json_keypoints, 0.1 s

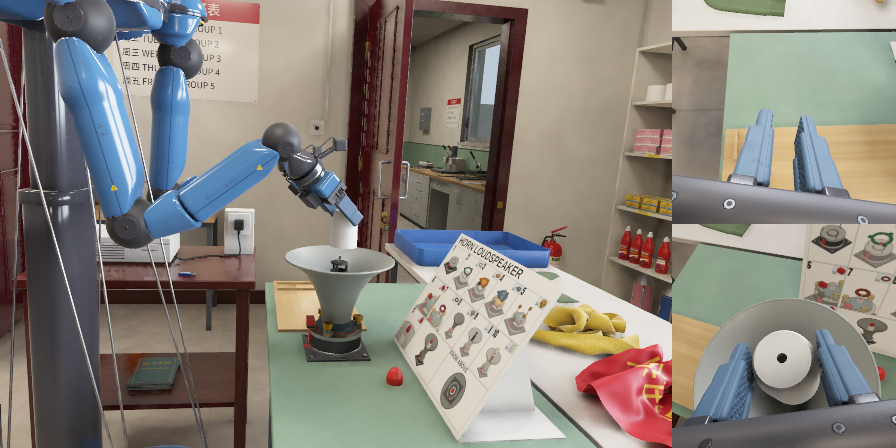R 551 -28 311, 55 50 -67, 67 -74 -1, 54. L 461 352 276, 70 14 -70, 9 -99 -11, 22. Base. Camera 641 -1115 493, -10 98 -18, 99 11 5
{"right": {"points": [485.4, -88.0, 391.9, 526.3, -0.5, 311.7, 575.8, -55.5, 311.0]}, "left": {"points": [377.0, 335.0, 360.0, 463.1, 331.1, 274.0, 459.3, 372.3, 278.3]}, "base": [0.0, 0.0, 0.000]}

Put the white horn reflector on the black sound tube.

{"right": {"points": [479.8, -75.2, 354.7, 521.6, 10.1, 275.3, 564.5, -33.7, 274.5]}, "left": {"points": [376.8, 334.7, 360.0, 463.1, 330.8, 274.1, 459.3, 372.0, 278.5]}}
